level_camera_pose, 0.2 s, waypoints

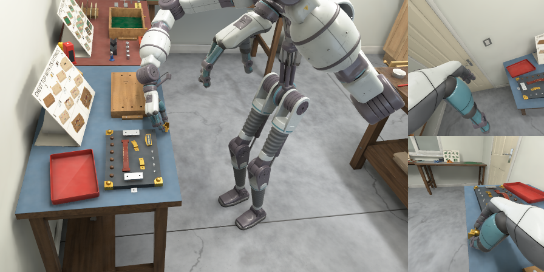R -81 1075 1340, 46 87 -15, -24 -4 -97, 15, tips 22 32 153, 23 80 155, 9 54 85. L 112 490 859, 0 100 0, 86 0 51, 119, tips 21 14 152, 30 -130 154, 6 -130 154. Base. Camera 1906, 6 64 77, 99 -10 0
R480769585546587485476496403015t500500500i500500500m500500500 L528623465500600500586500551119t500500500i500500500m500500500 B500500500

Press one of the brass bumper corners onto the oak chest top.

R480768585546587485476496403000t501508499i501493499m500500496
